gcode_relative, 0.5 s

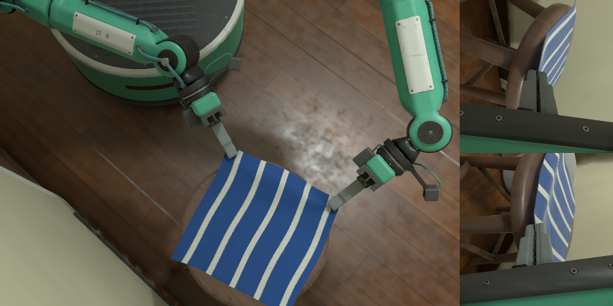R 578 203 480, 78 42 -47, 44 16 88, 2. L 696 399 475, 47 -75 -47, 27 -39 88, 2. Camera 831 187 1299, -29 2 -96, 7 100 0

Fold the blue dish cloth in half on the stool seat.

T1 G91 G1 X0.5 Y0.4 Z67.9 A7.2 B15.5 C-4.3 S0.2
T2 G91 G1 X-3.4 Y-3.5 Z68.1 A7.9 B9.8 C16.5 S0.2
